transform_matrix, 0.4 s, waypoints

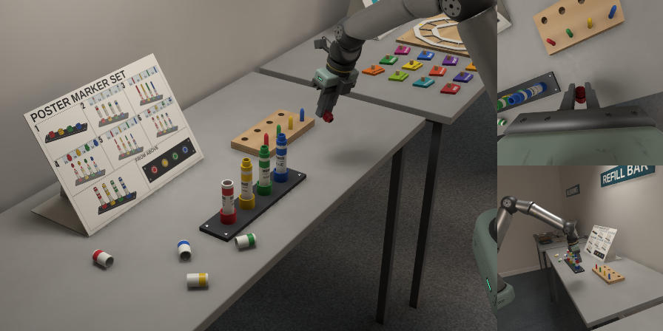R 469 -363 922, 24 -10 -96, -73 -68 -11, 18. Base. Camera 529 1259 1712, 7 -86 -51, -100 -7 -1
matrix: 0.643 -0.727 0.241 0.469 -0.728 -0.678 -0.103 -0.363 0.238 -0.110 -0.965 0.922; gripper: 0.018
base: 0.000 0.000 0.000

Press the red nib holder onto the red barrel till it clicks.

matrix: 0.585 -0.572 0.575 0.543 -0.523 -0.808 -0.272 -0.255 0.620 -0.141 -0.772 0.975; gripper: 0.000
